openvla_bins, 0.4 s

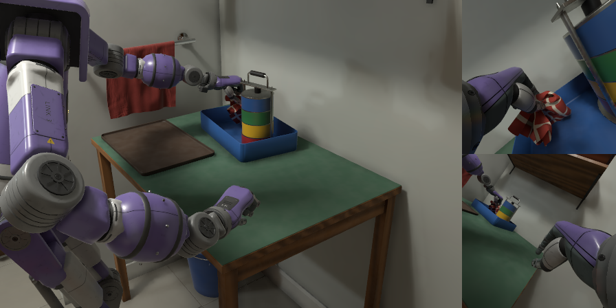R 32 137 1059, 37 42 83, 38 -88 28, 5, tips 15 32 125, 16 60 126, 7 44 74, -10 40 66. L 46 -193 1718, 49 71 51, -81 58 -3, 0, tips 15 -39 125, 17 -53 126, 6 -45 63, -10 -43 56. Base. Camera 1461, -2 -90 -43

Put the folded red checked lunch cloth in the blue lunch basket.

128 128 128 128 128 128 14 128 128 128 128 128 128 128 128 128 128 128 128 116 151 120 125 123 138 0 128 128 128 128 128 128 128 128 128 128 128 128 128 128 128
